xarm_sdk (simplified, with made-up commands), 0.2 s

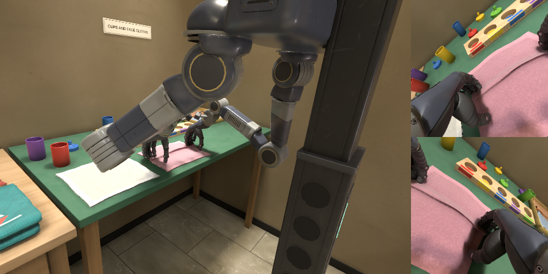R 472 -187 19, -4 5 -100, 100 0 -4, 59, tips 15 10 124, 21 84 125, 4 84 125, -13 84 122, -28 86 109. L 481 15 20, -5 -5 -100, -100 0 5, 59, tips 15 -9 124, 21 -84 125, 4 -84 125, -12 -84 121, -28 -87 110. Base. Camera -192 569 417, 59 -74 -33, -77 -64 7
right.set_servo_cartesian([471.8, -186.9, 19.1, -177.5, -2.7, 89.9])
right.set_gripper_position(526)
right.move_thumb(14.8, 9.8, 124.3)
right.move_index(21.2, 84.2, 125.4)
right.move_middle(4.1, 84.2, 125.4)
right.move_ring(-12.6, 84.3, 121.7)
right.move_little(-27.8, 86.2, 109.2)
left.set_servo_cartesian([481.3, 14.9, 19.5, 177.3, -2.6, -89.9])
left.set_gripper_position(526)
left.move_thumb(15.0, -9.5, 124.0)
left.move_index(21.5, -83.6, 125.2)
left.move_middle(4.5, -84.1, 125.5)
left.move_ring(-12.5, -84.0, 121.4)
left.move_little(-27.9, -86.6, 109.5)
base.move(0.0, 0.0, 0.0)

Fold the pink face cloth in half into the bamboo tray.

right.set_servo_cartesian([461.6, -186.6, 17.5, -176.9, -2.8, 89.8])
right.set_gripper_position(510)
right.move_thumb(14.9, 9.8, 124.4)
right.move_index(21.2, 83.8, 125.4)
right.move_middle(4.0, 79.9, 125.3)
right.move_ring(-12.5, 84.0, 121.7)
right.move_little(-27.6, 85.4, 109.0)
left.set_servo_cartesian([472.2, 15.2, 18.4, 177.0, -2.6, -89.9])
left.set_gripper_position(514)
left.move_thumb(15.1, -9.5, 124.0)
left.move_index(21.4, -83.4, 125.2)
left.move_middle(4.2, -80.6, 125.4)
left.move_ring(-12.4, -83.9, 121.3)
left.move_little(-27.7, -86.6, 109.5)
